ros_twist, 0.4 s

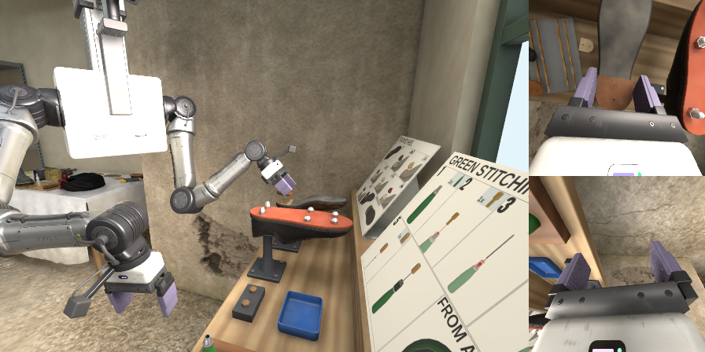R 575 -94 101, 2 14 -99, -79 -61 -10, 94. L 483 417 223, 60 35 -72, 50 -86 0, 58. Base. Camera 1036 -186 456, -73 64 -23, 66 75 0

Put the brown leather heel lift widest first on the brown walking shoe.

right_twist: {linear: {x: 0.000, y: 0.000, z: 0.000}, angular: {x: 0.00, y: 0.00, z: 0.00}}
right_gripper: {position: 0.094}
left_twist: {linear: {x: 0.000, y: 0.001, z: -0.025}, angular: {x: 0.00, y: 0.00, z: 0.00}}
left_gripper: {position: 0.048}
cmd_vel: {linear: {x: 0.000, y: 0.000}, angular: {z: 0.000}}
